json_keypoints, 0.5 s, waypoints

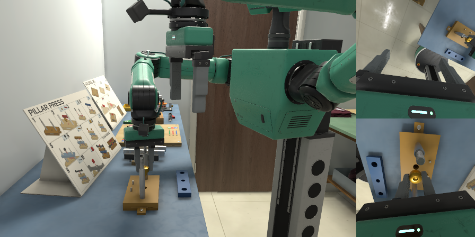R 560 93 94, 0 0 -100, 100 -3 0, 26. L 538 376 348, 0 0 -100, 0 -100 0, 110. Base. Camera 707 828 431, -31 -92 -24, -95 32 2
{"right": {"points": [559.9, 93.6, 214.2, 536.8, 93.7, 94.2, 583.2, 92.5, 94.2]}, "left": {"points": [538.7, 375.8, 467.7, 538.5, 310.6, 347.8, 538.4, 440.6, 347.5]}, "base": [0.0, 0.0, 0.000]}

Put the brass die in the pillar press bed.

{"right": {"points": [560.6, 90.2, 198.3, 550.7, 91.7, 78.3, 570.7, 91.2, 78.3]}, "left": {"points": [538.5, 375.7, 467.7, 538.4, 310.5, 347.8, 538.4, 440.5, 347.7]}}
